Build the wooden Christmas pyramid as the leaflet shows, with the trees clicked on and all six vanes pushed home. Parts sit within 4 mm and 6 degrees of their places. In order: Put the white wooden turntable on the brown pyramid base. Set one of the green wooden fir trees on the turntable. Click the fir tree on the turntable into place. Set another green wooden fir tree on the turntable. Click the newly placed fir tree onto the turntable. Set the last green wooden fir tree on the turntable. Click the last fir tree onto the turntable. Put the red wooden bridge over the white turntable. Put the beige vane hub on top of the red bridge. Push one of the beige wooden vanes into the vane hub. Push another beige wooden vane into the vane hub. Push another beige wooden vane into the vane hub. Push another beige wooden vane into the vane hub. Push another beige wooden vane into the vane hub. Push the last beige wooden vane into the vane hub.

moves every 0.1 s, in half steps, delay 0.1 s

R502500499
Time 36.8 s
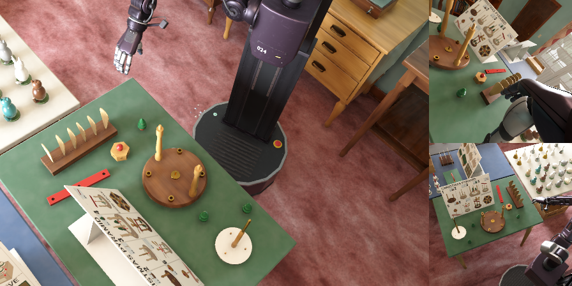C559 R466768474500600500457500410081t513490603i518589604m503590605r489590602l476588586e501678536

hold
Ri501500500r500491501l500498501
Rm501500500r500464495l502480506
Ri502500500m502500500r502446473l505455497
Rr502457456l506448473
Rr502480463l503468461
Rl501489471
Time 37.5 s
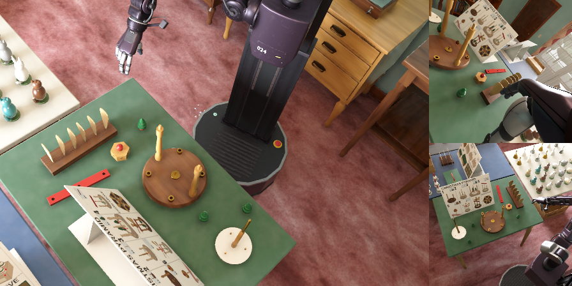C559 R466768474500600500457500410081t513490603i520589604m505590605r491536578l481543583e501678536

Rl500500486
Rr500500496l501500495
R502494499
R502482499r500501497e498486501
R502466499r500500499e498468501
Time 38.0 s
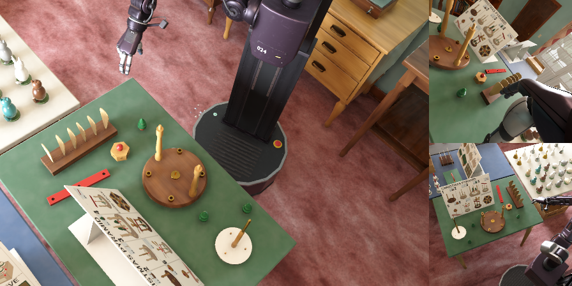C559 R466768474500600500457500410081t513489603i520589604m505590605r491533557l482532551e501678536

R502454499r500500499e498456501
R504446498e503454505
R502444499e504454505
R502450499e502456504
R502456499e498458501
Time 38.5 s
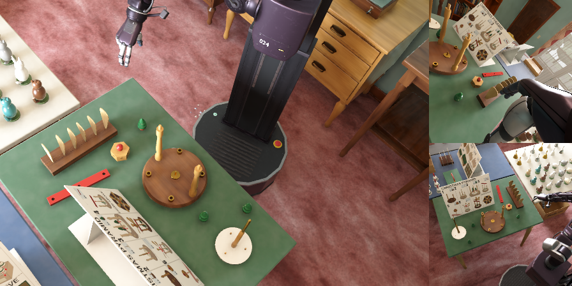C559 R466756474500600500457500410081t513489603i520589604m505590605r492534556l482532550e502668537

R502456499e496458502
R502456499e498458501
R502456499e496458502
R502460499e496460500
R502466499e492462497
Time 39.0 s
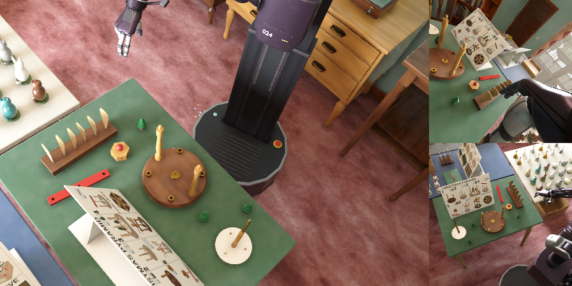C559 R466745475500600500457500410081t513489603i520589604m505590605r492534556l482532550e502656537

R502480499e492476497
hold
hold
hold
hold
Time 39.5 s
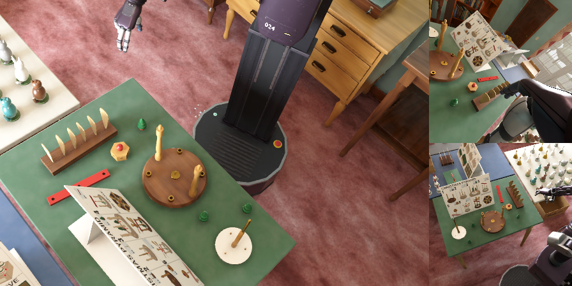C559 R465741475500600500457500410081t513489603i520589604m505590605r492534556l482532550e501651536

hold
B501499501
B509495509
B523487522
B537480535
B546476543
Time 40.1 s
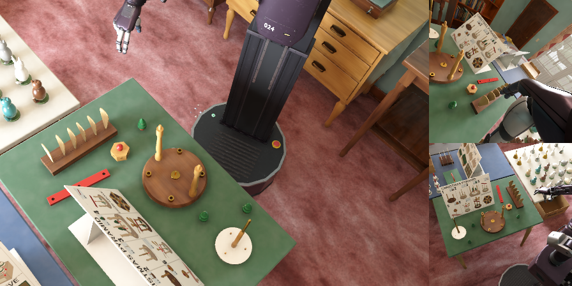C559 R464740470499600499459499409081t513489603i520589604m505590605r492534556l482532550e497651531

B546476543
B538479536
B524487523
hold
hold
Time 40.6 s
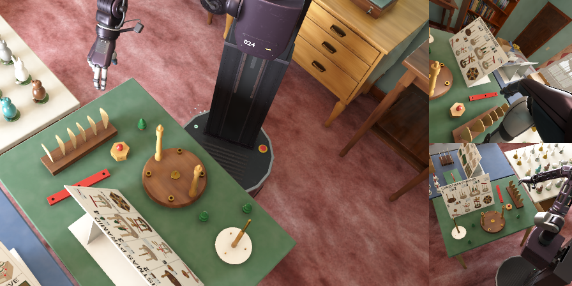C559 R452741437500600500471501404081t513489603i520589604m505590605r492534556l482532550e479651504

hold
hold
hold
hold
hold
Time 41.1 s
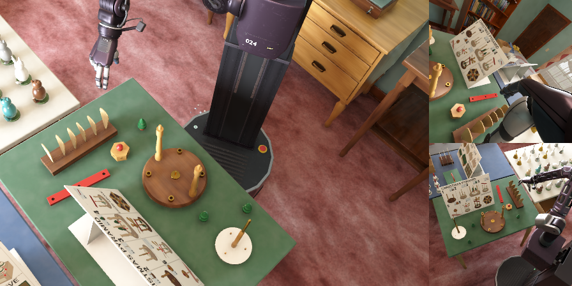C559 R453741438500600500472500404081t513489603i520589604m505590605r492534556l482532550e478651504

hold
hold
hold
hold
R501498491498500501500
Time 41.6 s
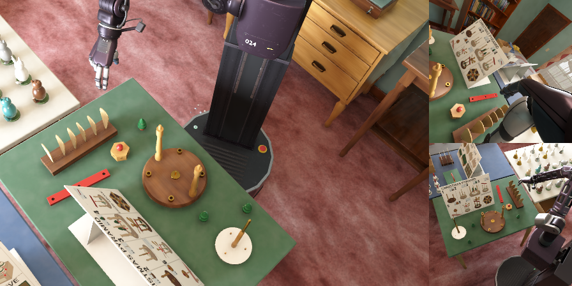C559 R453741438500600500472500404081t513489603i520589604m505590605r492534556l482532550e478651504

R500490473491502505500
R499478442482502510500
R501464408471504513500
R505452375459504515500
R513440352448506516500
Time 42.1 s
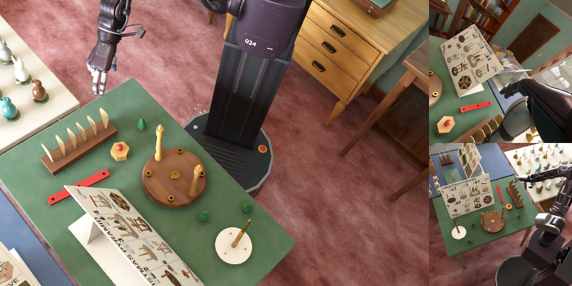C559 R452737427495599489471488405081t513489603i520589604m505590605r492534556l482532550e478650499

R525432342441510512500
R539426340433512508500
R549424347430516505500
R554428364430520498500
R556438389433524491500e494546414
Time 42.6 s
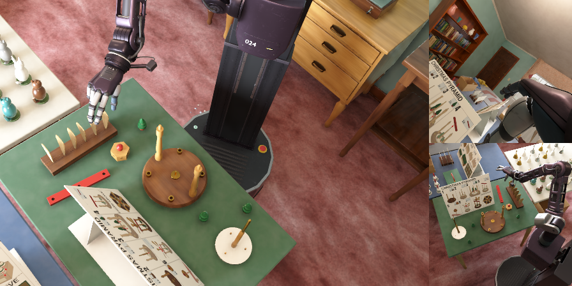C559 R459720387483581444466442426081t513489603i520589604m505590605r492534556l482532550e478654479

R551448415438526488500e493552423
R543462441445528485500e493552431
R533474463455528484500e496546440
R525484478466524485500e498542453
R517492488476520489500e500532466
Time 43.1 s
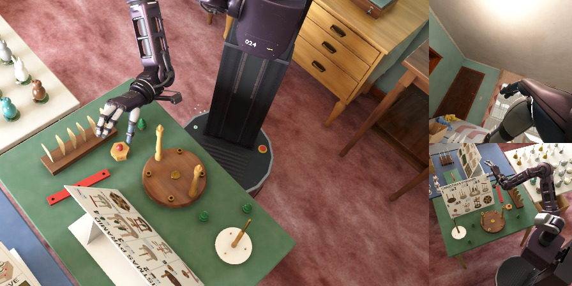C559 R469707366473549417447421471081t513489603i520589604m505590605r492534556l482532550e477664460

R511496496485514492500e502522479
R508498500493506496500
hold
hold
hold
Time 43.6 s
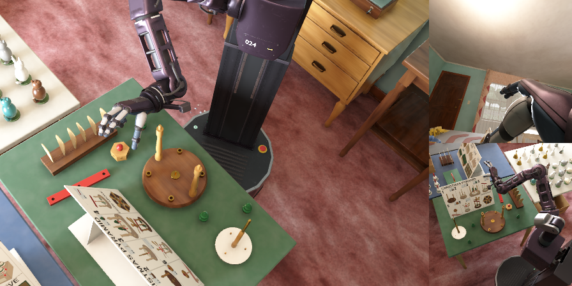C559 R471706364467540415439422486081t513489603i520589604m505590605r492534556l482532550e478669455

hold
hold
R505496503
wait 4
R499496502
R490492507
R477484515499502498500
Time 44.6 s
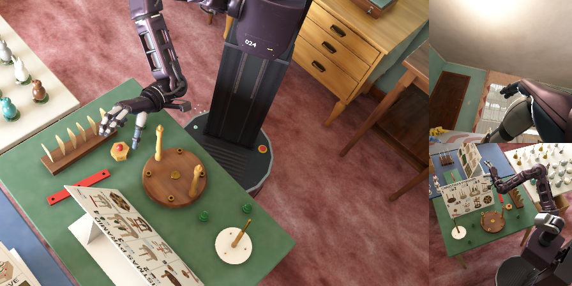C559 R471706364467540415439422486081t513489603i520589604m505590605r492534556l482532550e478669455

R465480523
R454476529499502498500
R444472536499502498500
R438470544497500497500
R435472554496500495500
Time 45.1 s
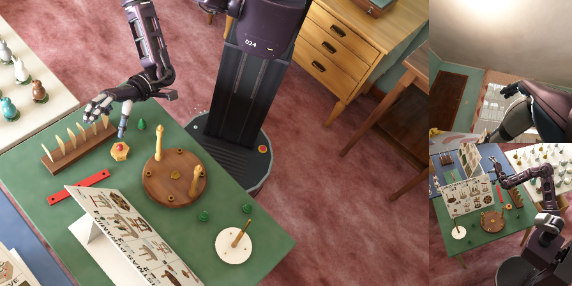C559 R461701370467541415438423487081t513489603i520589604m505590605r492534556l482532550e472668465

R435474560498498492500
R436480564497496490500
R441490568495494491500e455550604
R448498568495492489500e458568603
R457508565492488488500
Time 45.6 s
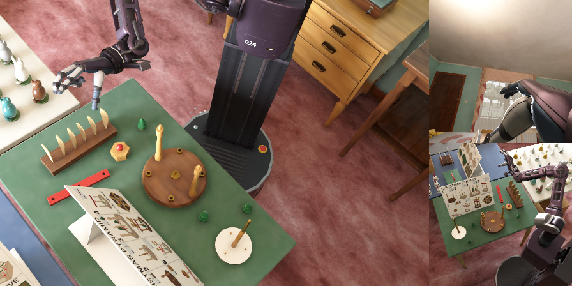C559 R445696385472540413433427488081t513489603i520589604m505590605r492534556l482532550e461674488

R470518559490484486500
R486526548487482485500
R499534536485480486500
R513540521483480486500
R519550507483480484500e505646517
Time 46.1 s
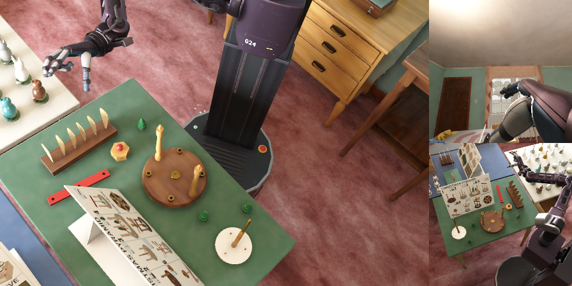C559 R438700399488534407427434485081t513489603i520589604m505590605r492534556l482532550e455699509

R519564488486486481500e515656493
R517586466490492476500e525660465
R513616441501500470500e533640438
R522650416516506464500e542626414
R547678394532506461500e553610394
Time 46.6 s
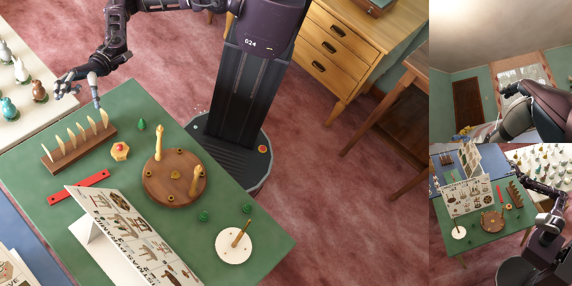C559 R442720394503526404417447483081t513489603i520589604m505590605r492534556l482532550e459735505

R586690379545500463500e559588379
R631680376553490469500e565562371
R670656381558478478500e570540366
R692622395557468489500e571518369
R701592413554462500500e571500376
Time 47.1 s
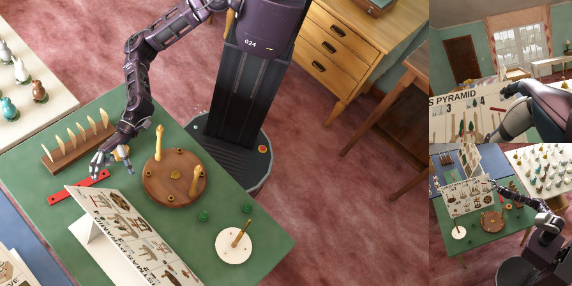C559 R468764364519557420408481465081t513489603i520589604m505590605r492534556l482532550e475756474

R699566433550458508500e571486384
R686542453546458513500e571476397
R670526469539458519500e569468410
R645512483532462522500e562464422
R621504492527466521500e555466439
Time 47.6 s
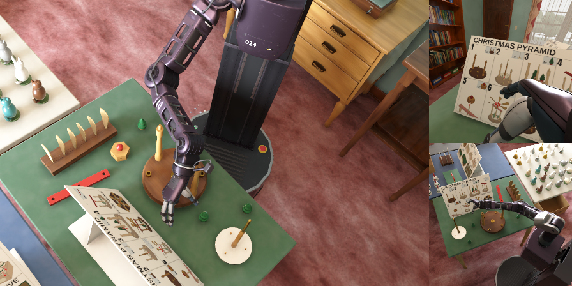C559 R517780349534585460427497431081t513489603i520589604m505590605r492534556l482532550e493753446

R597500497523472520500e549468449
R578496501516476518500e540472460
R555496502510482514500e529478472
R537496503507488510500
R520498502
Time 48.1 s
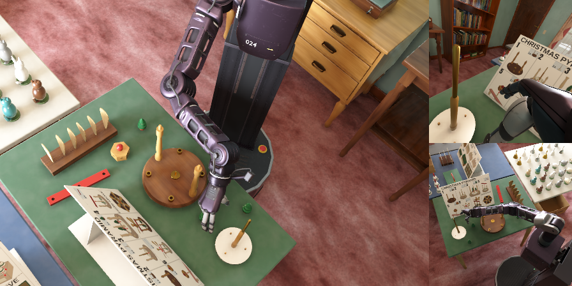C559 R540781348526595483446499416081t513489603i520589604m505590605r492534556l482532550e505745434

R507498502502498501500
hold
hold
hold
R504498501t500503501i500497501m500499500
Rt500510502i500493502m500495500r500500499l500501499
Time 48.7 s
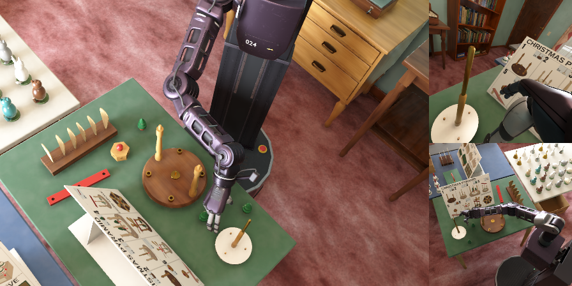C559 R542781348524596486448500414081t513489603i520589604m505590605r492534556l482532550e506744433

R506500498t500503501i500496501m500498500r500501500
Rt500515503i500490502m500491501r500501498l500500498
R506500498t500501500i500498500m500496500r500500501l500500501
R506500500t500508501i500498500m500496500r500500499l501500500
R506500500t500497498i500501498m500498499r500500501l500500501
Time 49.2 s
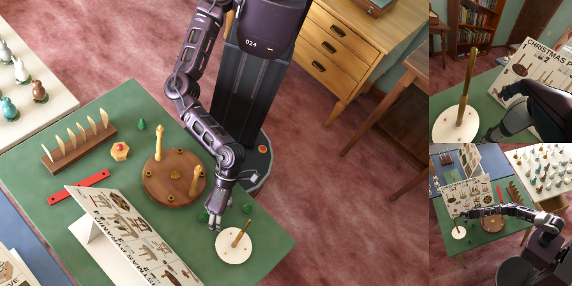C559 R543781348524596486448500414067t513501606i520579607m505582606r492534555l482533549e507744432

R504500501t500499499i500499499m500496500
R506500498t500498499i500497500m500496500
R506500498t500502499i500495500m500495500
R506500500m500496500
R506500500t500503500i500496500m500495500
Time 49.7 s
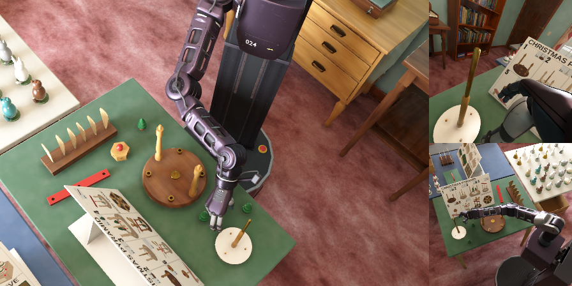C559 R543782347524596486448500414064t513501605i520577606m505577605r492534555l482533550e508744432

R506500500t500503500i500499500m500499500
R506500498t500511500i500495500m500495499r500500499l501500499
R506500498t500504500m500496500r500499500l501500500
R506500498t500504500i500495500m500495500
R506500500t500503500i500498500m500498500
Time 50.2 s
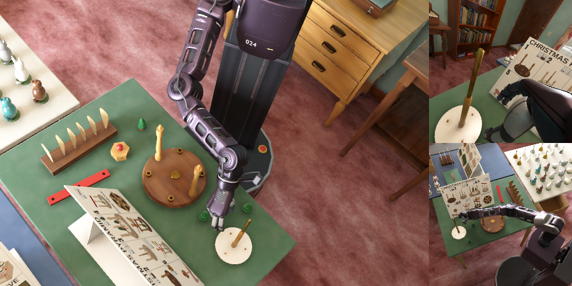C559 R544782347524596486448500414049t513509605i520571605m505571605r492534555l482533550e509744431

R506500500t500513499i500494500m500495500r500501498l500500499
R508502500t500504500i500495500r500501500l499500500
R510502497t500504500l499500500
R510502497t501515497i499491499m500491498r500500499l500500499
R511502496t500502500i500498500m500499500r500500501l501500500
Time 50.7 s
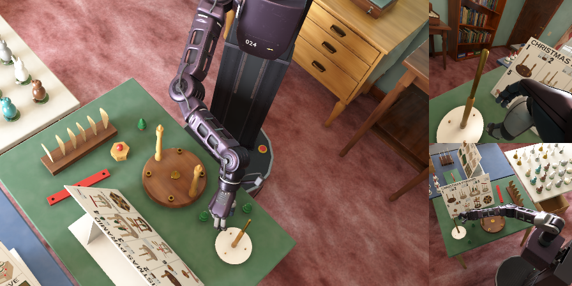C559 R546783346524596486448500414036t513516604i520564605m505565605r492534555l482533550e511744431

R520504492t500510498i500493499m500494499r500500499l501500499
R526506488t499494501i501501500m500500501r500500501l500500501
R522504489l500500501
hold
hold
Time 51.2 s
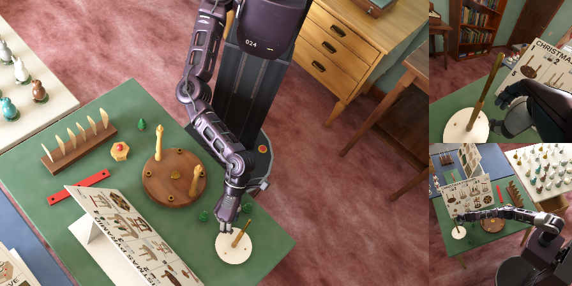C559 R550784343524596486448501414026t513521604i520559605m505560605r492534555l482533550e516743429

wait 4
R501500502
hold
hold
hold
R519504492
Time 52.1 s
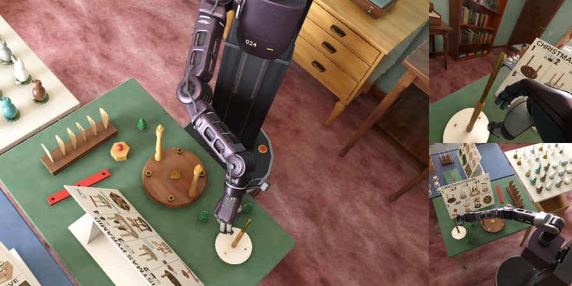C559 R550784343524596486448500414029t512519604i520560605m505560605r492534555l482533550e516743429

R534510481e539480484
R544510478e546472480
R534508481e538472482
R520504490
hold
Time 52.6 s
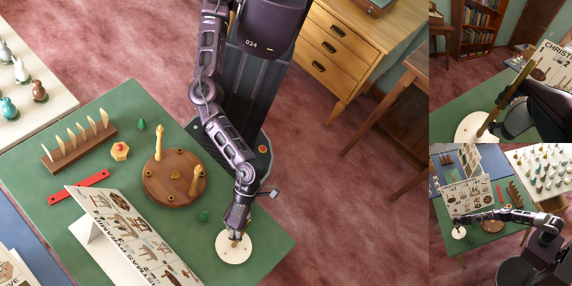C559 R557787339524596486448500414029t512519604i520560605m505560605r492534555l482533550e524739426

hold
Rt500504500i500496500m500495500
hold
Rt500504500i500496500m500495500
Rt500504500i500496500m500495500
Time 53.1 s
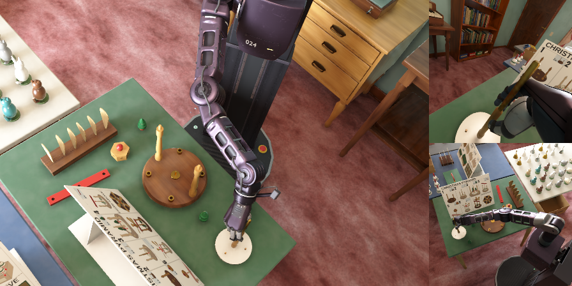C559 R557787339524596486448500414022t512522604i520557605m505556605r492534555l482533550e525738425

Ri500496500m500495500
Rt500503500i500496500m500495500
Rt500503500i500496500m500495500
Rt500504500i500496500m501500500
Rt500504500i500496500m500501500
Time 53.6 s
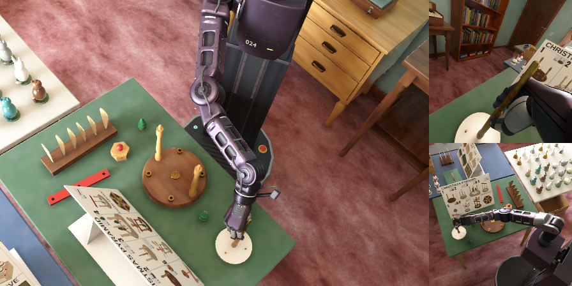C559 R557787339524596486448500414012t513526604i520551605m505550605r492534555l482533550e525738425

Rt500499500i500496500
Ri500495500
Rt500502500i499500500m500499500
Rt501508499i499498499m500497499r500500499l500500499
Rt501506499i499499499r500500497l500500498
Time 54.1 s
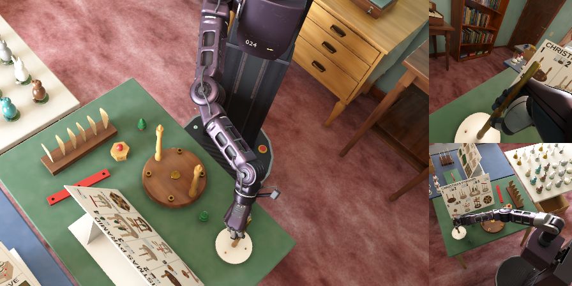C559 R557787339524596486448500414010t512527605i520548606m505551605r492534555l482533550e525738425

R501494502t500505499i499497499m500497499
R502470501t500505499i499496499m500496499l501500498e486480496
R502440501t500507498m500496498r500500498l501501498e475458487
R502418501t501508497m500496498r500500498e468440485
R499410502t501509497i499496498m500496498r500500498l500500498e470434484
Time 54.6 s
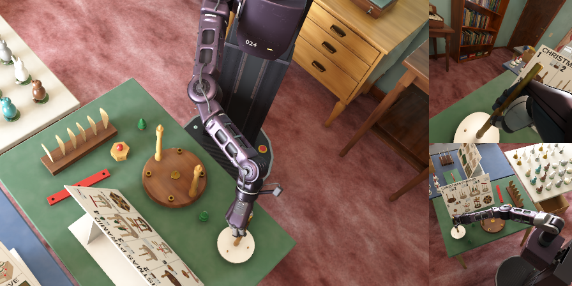C559 R557779339524596485448500414008t512528605i520548605m505550605r492534552l482533547e523734424

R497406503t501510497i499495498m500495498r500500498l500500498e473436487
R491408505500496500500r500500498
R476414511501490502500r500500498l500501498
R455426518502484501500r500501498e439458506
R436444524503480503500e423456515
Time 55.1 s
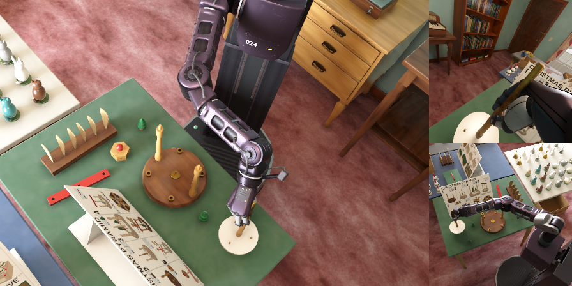C559 R554757340524596486452500412007t512529604i520547605m506550605r492534549l482534544e515721421

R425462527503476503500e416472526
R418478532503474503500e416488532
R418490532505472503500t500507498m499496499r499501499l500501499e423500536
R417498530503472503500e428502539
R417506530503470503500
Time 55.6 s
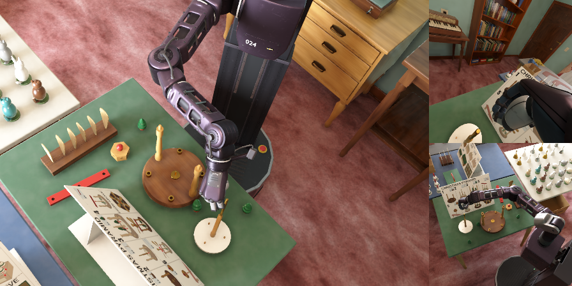C559 R534750347524597494472501404000t513536603i519544604m505545604r492535547l482535543e494715428

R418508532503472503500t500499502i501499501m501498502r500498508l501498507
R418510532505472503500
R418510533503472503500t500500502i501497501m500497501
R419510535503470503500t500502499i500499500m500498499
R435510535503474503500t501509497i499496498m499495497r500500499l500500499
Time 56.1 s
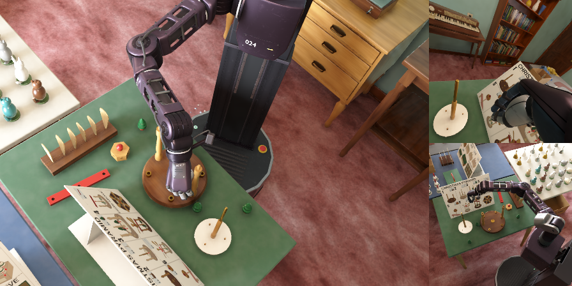C559 R512753355521598502496503400000t513535605i520544606m505543606r491534555l482533550e479717439

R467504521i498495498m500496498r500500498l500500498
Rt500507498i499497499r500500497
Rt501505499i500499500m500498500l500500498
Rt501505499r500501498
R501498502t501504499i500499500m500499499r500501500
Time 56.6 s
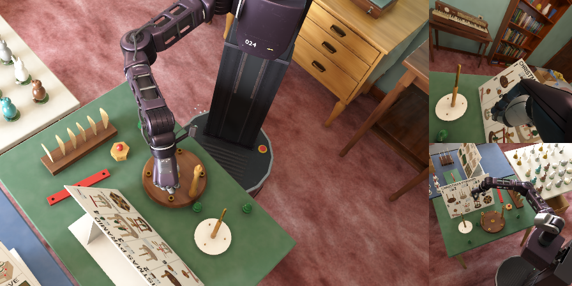C559 R506754359520598505505504400000t512535605i520541605m505542606r491534552l482533547e475718443

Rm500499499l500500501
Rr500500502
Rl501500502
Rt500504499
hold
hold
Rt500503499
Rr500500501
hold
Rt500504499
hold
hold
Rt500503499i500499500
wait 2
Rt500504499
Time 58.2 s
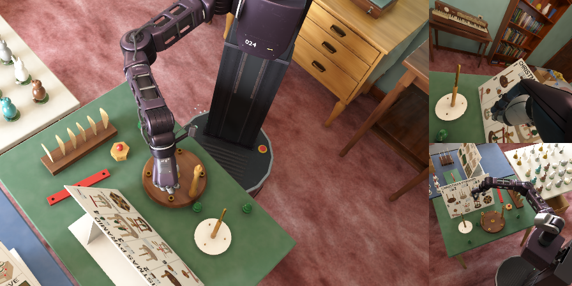C559 R505754359520598505505504400000t513536605i520542606m506543605r492534555l483533549e475718444

hold
hold
Rt500503499
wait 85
R517516495498504499500
R530534489497508497500t500500499i500501500m500501500
R538546486499512496500t500494500i500506500m500506500l500500501
R537546484499512496500t500496500i500505500m500505500r500500501
R537546484497512497500t500491500i500509500m500508500
R537542484497512497500t500495500i500505500m500504500
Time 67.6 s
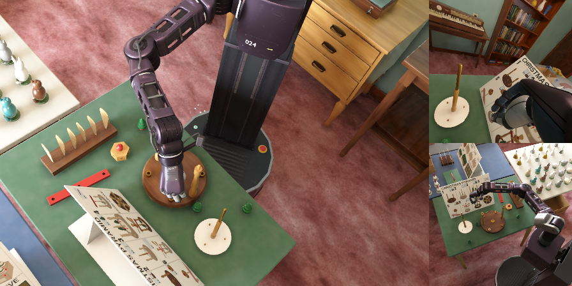C559 R511762356523597503498503400002t513532605i520546606m506547605r492534555l482533550e478722441

R536544487498514499500t500493500i500507500m500507500
R536544487498514499500m500504500
R536544487497512497500t500494500i500506500m500506500
R535542485497512497500
R537544484497512497500t500495500i500505500m500505500
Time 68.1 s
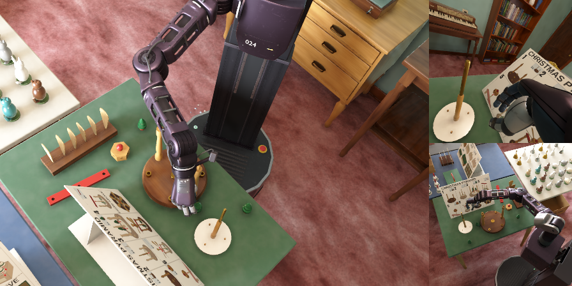C559 R520773352526597498487502401019t512524605i520555606m506555605r492534555l482533550e484729438

R541544485497512497500t500496500m500504500
R546538486
R548528487498506499500e536512483
R533514492
hold
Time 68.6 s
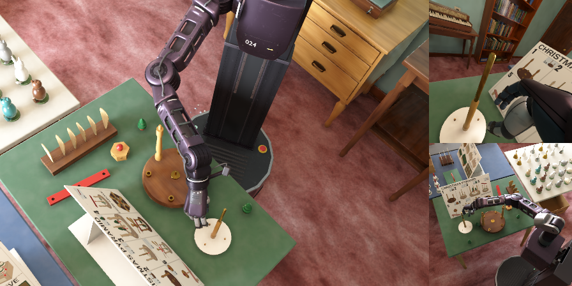C559 R530783348528596495479500402029t512519605i520560606m506561605r492534555l482533550e493735434

hold
hold
R522504497
R542510493
R548512492
